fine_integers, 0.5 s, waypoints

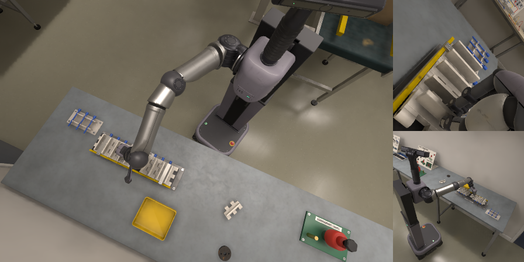R 651 -242 102, 1 -2 -100, 16 -99 3, 1, tips 12 30 105, 19 43 106, 5 45 105, -8 36 46. Base. Camera 576 38 912, -25 -13 -96, -62 78 5
65091,-24234,10166,31068,2447,166,134,1247,2999,10453,1885,4301,10571,488,4484,10542,-818,3594,4636,0,0,0

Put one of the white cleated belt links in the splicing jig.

65155,-24235,10005,31047,2442,212,0,1449,4502,9953,1883,3840,10355,466,4069,10338,-815,3550,4669,-4,-8,0
